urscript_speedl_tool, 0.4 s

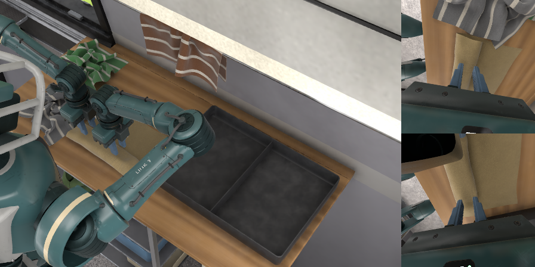R -230 1225 948, 3 100 5, 61 -6 79, 23. L -325 1224 1021, 4 100 5, 61 -7 79, 23. Base. Camera 1290, 0 78 63, 100 0 0

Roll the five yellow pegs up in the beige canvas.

speedl(in_tool([0.001, -0.034, 0.032, 0.12, 0.00, 0.00]), a=5) # right
rq_move(234) # right
speedl(in_tool([0.000, -0.032, 0.030, 0.12, 0.00, 0.00]), a=5) # left
rq_move(234) # left
set_base([0.000, 0.000, 0.000])
